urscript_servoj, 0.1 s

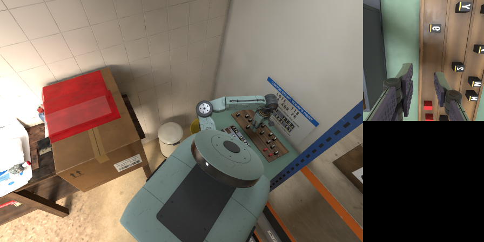R joints -57 110 77 108 -114 -97 -120, 668 -6 121, -1 0 -100, 91 -41 -1, 30. Torso joints 597. Base. Camera -184 -56 1209, 45 35 -82, 62 -79 0
servoj([-0.9973, 1.9183, 1.3363, 1.8809, -1.9847, -1.6847, -2.0983])
rq_move(192)
set_torso([0.597])
set_base([0.000, 0.000, 0.0000])

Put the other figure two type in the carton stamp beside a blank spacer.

servoj([-0.8533, 1.8989, 1.4336, 1.7625, -1.9215, -1.6372, -2.0945])
